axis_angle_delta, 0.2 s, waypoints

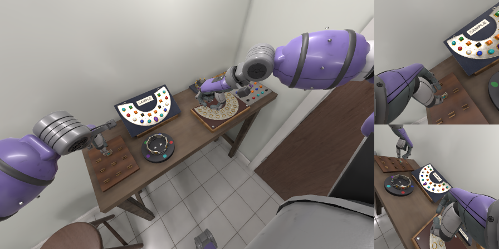R 420 -319 127, 0 0 -100, 90 44 0, 4, tips 18 33 106, 18 61 108, 6 44 74, -10 40 66. L 513 63 65, -9 -1 -100, -99 -8 9, 15, tips 15 -32 125, 23 -62 125, 6 -62 125, -10 -41 66. Base. Head -34 52. Camera 149 -42 507, 51 -34 -79, -56 -83 0

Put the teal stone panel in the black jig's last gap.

right position: 0.0 0.0 0.0; thumb: 0.0 0.0 0.0; index: 0.0 0.0 0.0; middle: 0.0 0.0 0.0; ring: 0.0 0.0 0.0
left position: 0.1 -0.1 -0.6; rotation: -0.45 0.56 -0.70 0.1; gripper: 1.6; thumb: 0.0 0.0 -0.1; index: 0.0 -0.1 0.0; middle: 0.0 0.0 0.0; ring: 0.0 0.0 0.0
